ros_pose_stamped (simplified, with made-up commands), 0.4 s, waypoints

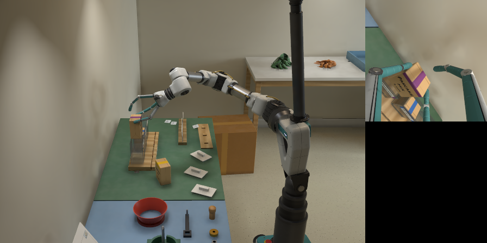R 785 -304 296, 85 -12 -51, 13 -89 43, 74, tips 0 -49 199, 25 14 197, -45 27 199. Base. Camera 808 1618 1156, -13 -89 -43, -99 14 0
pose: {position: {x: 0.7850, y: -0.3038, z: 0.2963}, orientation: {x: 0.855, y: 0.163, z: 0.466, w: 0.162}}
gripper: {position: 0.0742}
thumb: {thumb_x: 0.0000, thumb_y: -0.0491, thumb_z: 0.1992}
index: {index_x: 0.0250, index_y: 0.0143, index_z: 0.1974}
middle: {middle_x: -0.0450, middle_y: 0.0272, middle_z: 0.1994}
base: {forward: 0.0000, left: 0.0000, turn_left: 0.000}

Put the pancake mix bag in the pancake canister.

pose: {position: {x: 0.7846, y: -0.3033, z: 0.2417}, orientation: {x: 0.854, y: 0.167, z: 0.467, w: 0.159}}
gripper: {position: 0.0594}
thumb: {thumb_x: 0.0000, thumb_y: -0.0376, thumb_z: 0.1982}
index: {index_x: 0.0248, index_y: 0.0140, index_z: 0.1974}
middle: {middle_x: -0.0314, middle_y: 0.0131, middle_z: 0.1974}
base: {forward: 0.0000, left: -0.0001, turn_left: 0.000}
